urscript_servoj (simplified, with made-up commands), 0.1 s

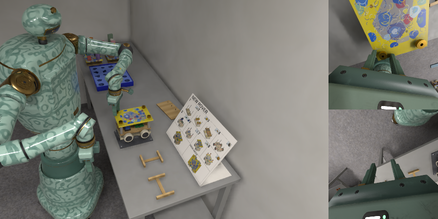R joints 47 75 -42 122 120 -118 66, 373 -368 222, 1 0 -100, -26 97 0, 42. L joints 86 25 -96 118 109 -103 -58, 357 60 175, 0 -1 -100, -6 -100 1, 38. Torso joints 367. Base. Camera 706 -995 1008, -6 80 -59, 99 12 6
right: servoj([0.8131, 1.3067, -0.7319, 2.1303, 2.0908, -2.0532, 1.1546])
right: rq_move(157)
left: servoj([1.4933, 0.4417, -1.6694, 2.0551, 1.9048, -1.7947, -1.0085])
left: rq_move(166)
set_torso([0.367])
set_base([0.000, 0.000, 0.0000])

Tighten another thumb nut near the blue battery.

left: servoj([1.4932, 0.4409, -1.6696, 2.0556, 1.9040, -1.7943, -1.0071])
set_base([0.000, 0.000, 0.0001])
